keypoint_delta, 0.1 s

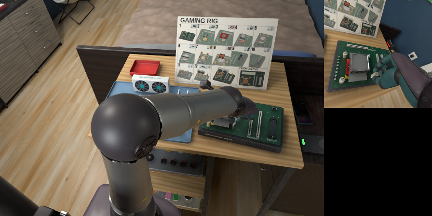R 201 655 535, -4 99 9, 77 -3 64, 5, tips 16 36 124, 24 57 125, 6 55 125, -10 42 57, -22 41 53. Base. Camera 774, -6 73 68, 100 8 0

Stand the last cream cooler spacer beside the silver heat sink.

R500501500504499503496499496t500506498i499497499m500496498r500499500l500500500 B500500500
